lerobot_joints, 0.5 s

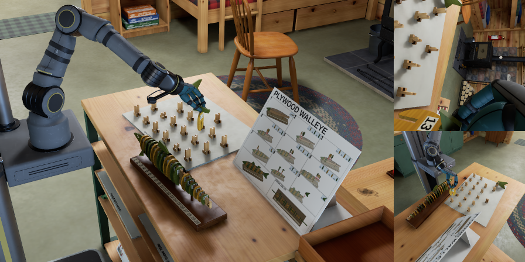R joints -31 29 -74 113 94 52 -152, 519 -193 216, 45 -45 -77, 71 71 0, 1, tips 13 32 104, 17 46 105, 4 46 105. Torso joints 582. Base. Camera -128 -1521 1059, 36 76 -53, 90 -43 0
{"j1.pos": -30.7, "j2.pos": 29.2, "j3.pos": -73.6, "j4.pos": 112.8, "j5.pos": 94.2, "j6.pos": 51.8, "j7.pos": -152.2, "grip.pos": 2, "thumb_x.pos": 12.7, "thumb_y.pos": 31.7, "thumb_z.pos": 103.9, "index_x.pos": 17.3, "index_y.pos": 45.6, "index_z.pos": 105.4, "middle_x.pos": 3.6, "middle_y.pos": 45.7, "middle_z.pos": 105.0, "t1.pos": 581.8, "forward.pos": 0.0, "left.pos": 0.0, "turn_left.pos": 0.0}

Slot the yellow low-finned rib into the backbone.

{"j1.pos": -31.2, "j2.pos": 26.5, "j3.pos": -85.2, "j4.pos": 120.7, "j5.pos": 94.7, "j6.pos": 41.7, "j7.pos": -147.2, "grip.pos": 0, "thumb_x.pos": 14.4, "thumb_y.pos": 43.2, "thumb_z.pos": 99.9, "index_x.pos": 16.8, "index_y.pos": 37.5, "index_z.pos": 102.3, "middle_x.pos": 3.8, "middle_y.pos": 42.2, "middle_z.pos": 103.5, "t1.pos": 582.0, "forward.pos": 0.1, "left.pos": -0.2, "turn_left.pos": 0.0}
